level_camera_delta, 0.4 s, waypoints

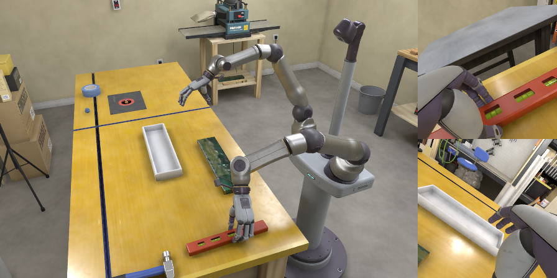R -87 778 1532, -13 98 -16, -91 -18 -37, 106, tips 17 -25 128, 30 126 130, 5 128 131, -19 128 126. L 73 938 798, -23 96 -13, -31 5 95, 38, tips 18 -22 137, 25 -77 138, 6 -76 138, -14 -75 134. Camera 958, -1 55 84, 100 2 0

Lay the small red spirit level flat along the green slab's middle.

R500500500t500500500i500500500m500500500r500500500 L499473512500504500485t503459484i498526492m500512496r501508498
